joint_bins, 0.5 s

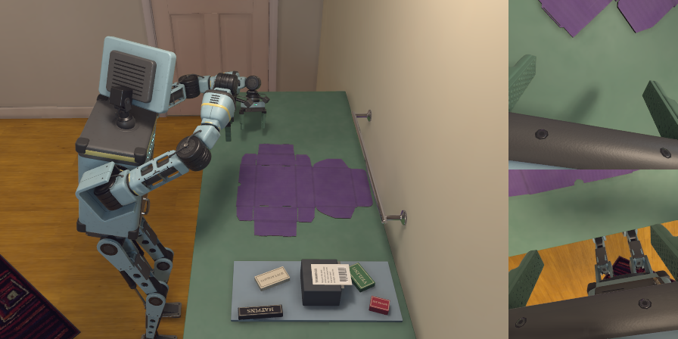R joints 127 -2 -75 65 -73 112 -106, 429 52 321, 0 0 -100, 0 -100 0, 110. L joints 95 60 -76 68 112 -92 -47, 518 417 82, -2 -48 -88, -83 -49 28, 110. Torso joints 496. Base. Camera 543 -1541 1435, -1 77 -64, 100 0 -1

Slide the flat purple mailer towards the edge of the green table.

129 128 128 128 128 128 128 255 170 76 72 101 109 129 77 255 127 128 128 128
